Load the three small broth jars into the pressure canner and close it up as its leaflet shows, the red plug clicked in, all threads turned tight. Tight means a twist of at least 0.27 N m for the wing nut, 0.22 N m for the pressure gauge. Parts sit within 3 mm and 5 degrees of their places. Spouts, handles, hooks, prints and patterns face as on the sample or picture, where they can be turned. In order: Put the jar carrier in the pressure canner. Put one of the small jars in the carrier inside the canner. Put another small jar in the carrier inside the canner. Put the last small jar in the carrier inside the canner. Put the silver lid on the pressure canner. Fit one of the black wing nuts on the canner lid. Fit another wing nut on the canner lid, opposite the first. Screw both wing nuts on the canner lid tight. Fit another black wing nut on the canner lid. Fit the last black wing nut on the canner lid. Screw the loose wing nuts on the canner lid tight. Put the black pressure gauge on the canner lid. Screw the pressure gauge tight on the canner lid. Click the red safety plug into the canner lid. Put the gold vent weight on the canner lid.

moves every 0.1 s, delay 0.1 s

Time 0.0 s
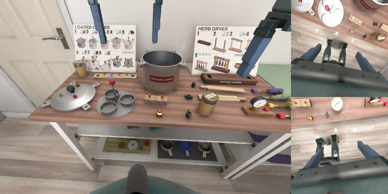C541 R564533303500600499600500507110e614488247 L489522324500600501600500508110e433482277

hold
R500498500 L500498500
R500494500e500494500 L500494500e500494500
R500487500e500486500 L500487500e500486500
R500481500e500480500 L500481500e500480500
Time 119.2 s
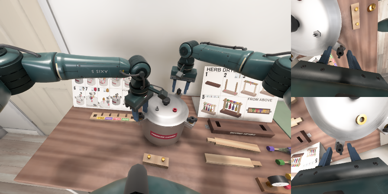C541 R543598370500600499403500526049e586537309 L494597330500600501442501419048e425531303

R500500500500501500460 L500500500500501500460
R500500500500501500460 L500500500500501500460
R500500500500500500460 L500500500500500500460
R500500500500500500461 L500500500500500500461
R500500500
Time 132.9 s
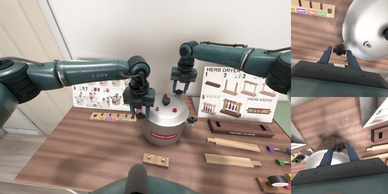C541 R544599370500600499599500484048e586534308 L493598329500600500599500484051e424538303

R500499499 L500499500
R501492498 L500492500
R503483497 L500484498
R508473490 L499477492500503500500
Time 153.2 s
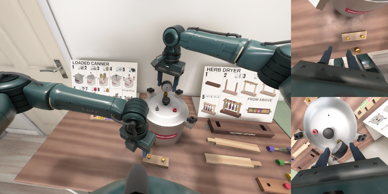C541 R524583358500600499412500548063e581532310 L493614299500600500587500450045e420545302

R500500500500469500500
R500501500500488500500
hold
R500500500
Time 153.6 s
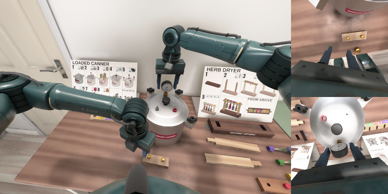C541 R524583358500600499400500500063e581532310 L493614299500600500587500450045e420545302

R500500500500500500460
R500500500500500500460
R500500500500500500460
R500500500500500500460
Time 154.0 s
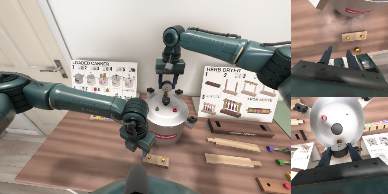C541 R524583358500600499400500500050e581532310 L493614299500600500587500450045e420545302

R500500500500500500490
R500500500500500500490
R500500500500504500490
R500500500500521500500
R500500500500540500500
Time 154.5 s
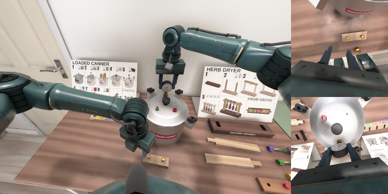C541 R524583358500600499400500502048e581532310 L493614299500600500587500450045e420545302

R500500500500553500500e501497499
R500500500500559500500
R501500500500561500500e501495499
R501500500500561500500
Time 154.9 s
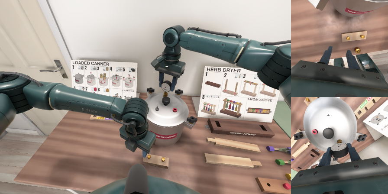C541 R524583358500600499425500566048e581532310 L493614299500600500587500450045e420545302

R501500500500561500500
R501500500500561500500e499495500
R501500500500561500500
R501500500500561500500
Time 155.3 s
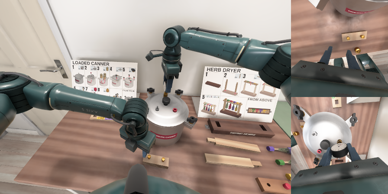C541 R524583358500600500502500600048e581530310 L493614299500600500587500450045e420545302

R501500500500561500500
R501500500500562500500e500494499
R501500500500561500500
R501500500500560500500
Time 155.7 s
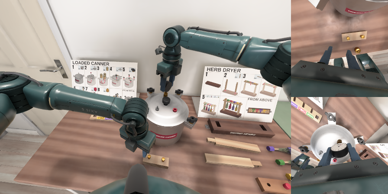C541 R524583358500600500579500562048e581529309 L493614299500600500587500450045e420545302

R501500500500560500500e500496499
R501500500500561500500
R501500500500562500500
R501500500500561500500e500495499
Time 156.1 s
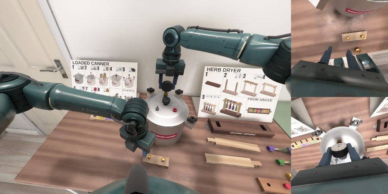C541 R524583358500600500598500479048e581527309 L493614299500600500587500450045e420545302

R501500500500561500500
R501500500500561500500e500493498
R501500500500557500500
R501500500500550500500
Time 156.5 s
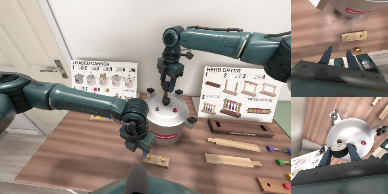C541 R524583358500600500546500411048e580525309 L493614299500600500587500450045e420545302

R501500500500531500500
hold
R501500500500502500500
hold
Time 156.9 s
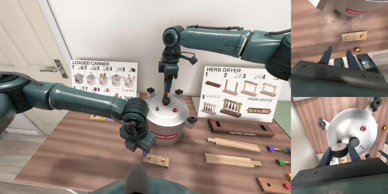C541 R524583358500600500500500400048e580525309 L493614299500600500587500450045e420545302

R501500500500496500515 L500499500500500500507
R501500500500479500500 L500492501
R500500500500459500500e502501499 L500482504501499500500
R500500499500446500500 L501469511503496499500
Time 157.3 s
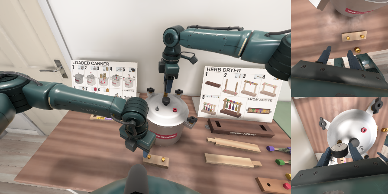C541 R524583358500600500511500401060e580525309 L493613300500600500587500450052e420545302

R500499500500441500500 L501460519504494498500
R500500500500440500500e502505500 L502458531506490497500
R500500500500440500500 L503463542509486496500
R500500500500439500500e501502500 L503471549511483496500
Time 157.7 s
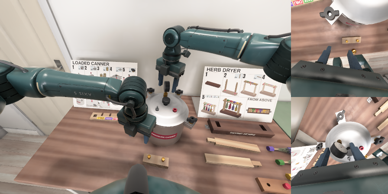C541 R524583358500600500580500440063e581527309 L493598308502600506591500458052e418537301

R500500501500440500500 L502480550511484496500
R499500501500439500500 L502487541509487497500
R500500500500439500500e501503500 L502493527506491499500
R500500500500439500500 L501497513
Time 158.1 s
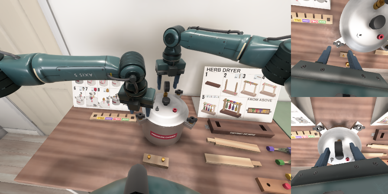C541 R524583358500600500597500523063e581529309 L494588327505598521598500479052e419532301

R500499500500439500500 L500499504502499500500
R499500500500440500500e499504501 L500500500
R499501500500439500500
R500501500500439500500e500502500
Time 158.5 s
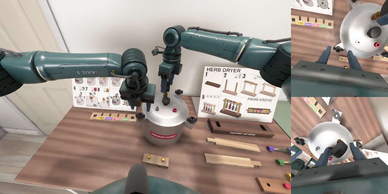C541 R524583358499600499544501590063e581530310 L494587330504597525599500483052e419531301

R500500500500439500500
R500499500501439500500
R500500500501438500500e501502500
R500500500500439500500
